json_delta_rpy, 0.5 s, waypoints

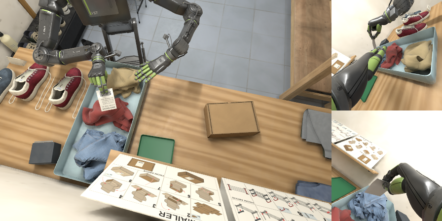R 562 -20 265, 82 2 -57, 57 0 82, 0, tips 15 43 123, 24 52 125, 7 56 125, -10 42 56, -22 41 51. L 458 217 184, 11 -29 -95, -33 89 -31, 29, tips 56 -104 74, 27 -144 97, 4 -153 102, -18 -145 98, -40 -123 85. Base. Camera 1002 225 1078, -34 4 -94, 14 99 -1

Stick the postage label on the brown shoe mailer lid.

{"right": {"position": {"x": 0.6, "y": 1.4, "z": -0.1}, "rotation": {"roll": -0.1, "pitch": 0.0, "yaw": 0.0}, "thumb": {"thumb_x": 1.3, "thumb_y": 8.1, "thumb_z": -2.8}, "index": {"index_x": -2.0, "index_y": -5.6, "index_z": -2.8}, "middle": {"middle_x": -0.4, "middle_y": -2.7, "middle_z": -1.7}, "ring": {"ring_x": 0.0, "ring_y": 0.6, "ring_z": -0.7}, "little": {"little_x": 0.4, "little_y": 0.0, "little_z": 0.0}}, "left": {"position": {"x": 0.7, "y": 0.9, "z": -0.6}, "rotation": {"roll": -0.3, "pitch": 0.3, "yaw": 0.0}, "grip": 0.30, "thumb": {"thumb_x": 0.0, "thumb_y": -0.4, "thumb_z": 0.1}, "index": {"index_x": -0.1, "index_y": 0.0, "index_z": 0.0}, "middle": {"middle_x": -0.1, "middle_y": 0.0, "middle_z": -0.1}, "ring": {"ring_x": 0.1, "ring_y": 0.0, "ring_z": 0.0}, "little": {"little_x": 0.0, "little_y": 0.0, "little_z": 0.1}}, "base": {"forward": 20.0, "left": 117.0, "turn_left": -1.0}}
